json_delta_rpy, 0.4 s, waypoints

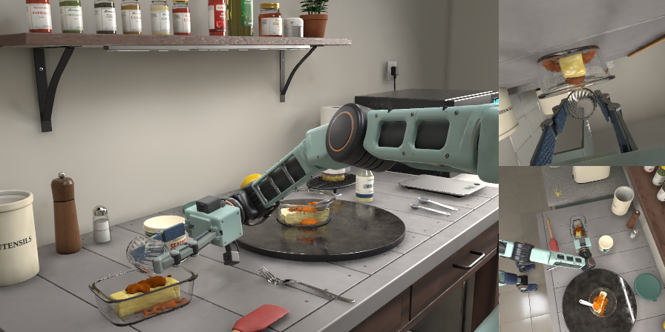R 651 39 89, -1 99 -14, -100 -1 0, 60. Camera -41 544 422, 66 -72 -21, -74 -67 -2

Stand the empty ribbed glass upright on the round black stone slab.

{"arm": {"position": {"x": 0.5, "y": -23.1, "z": 21.9}, "rotation": {"roll": -23.5, "pitch": -0.4, "yaw": -0.3}, "grip": 0.36}}
